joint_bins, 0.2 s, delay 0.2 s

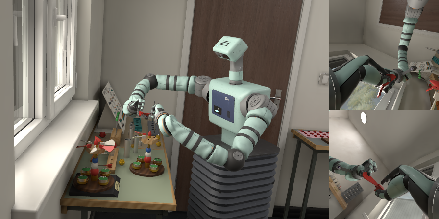R joints 83 59 -89 94 41 55 6, 537 -24 310, 32 90 -30, -10 34 93, 10, tips 13 24 104, 13 55 105, 5 37 63. L joints 49 32 -23 93 145 -63 -66, 498 1 302, 17 -87 -47, 29 50 -82, 0, tips 13 -35 105, 14 -44 106, 5 -38 52. Torso joints 240. Base. Camera 1143 1347 689, -46 -86 -23, -89 45 9

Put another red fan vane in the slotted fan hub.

128 128 128 128 128 128 128 4 128 130 128 128 126 128 128 128 128 128 128 128 128 128 128 128 0 128 128 128 128 128 128 128 128 128 128 128 128 128
